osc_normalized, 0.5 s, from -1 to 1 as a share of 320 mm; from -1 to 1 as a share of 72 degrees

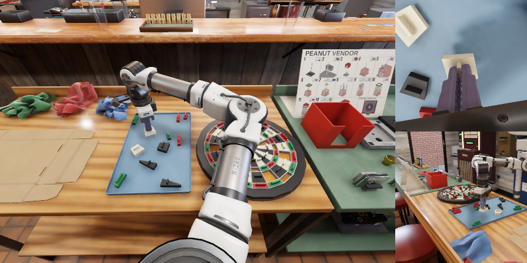R 781 112 59, 0 0 -100, 95 30 0, 4. Base. Camera 251 -11 525, 71 -10 -69, -14 -99 0

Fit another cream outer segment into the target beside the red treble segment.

[-0.107, -0.242, 0.074, 0.000, 0.003, -0.497, 1.00, 0.000, 0.000, 0.000]
